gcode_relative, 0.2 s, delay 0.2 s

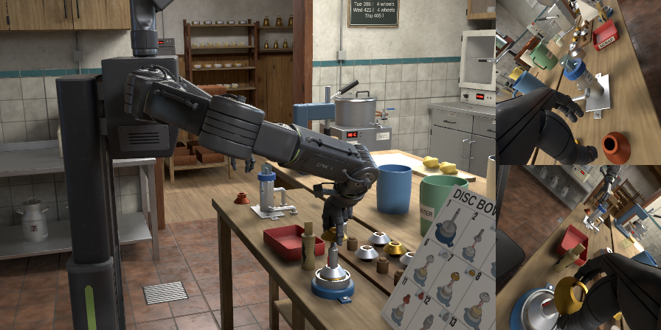R 458 -272 129, 0 0 -100, -5 100 0, 53, tips 12 6 105, 20 72 105, 5 72 105, -9 35 47, -18 35 43. L 320 422 122, 0 0 -100, -71 71 0, 44, tips 13 -11 105, 20 -68 106, 5 -68 105, -9 -34 56, -18 -33 50. Base. Camera 157 -1349 546, 10 97 -23, 99 -11 -2

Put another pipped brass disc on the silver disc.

T1 G91 G1 X0.2 Y0.0 Z-0.6 A0.0 B0.1 C0.2 S38.2
T2 G91 G1 X0.0 Y0.0 Z0.0 A0.0 B0.0 C0.0 S44.6
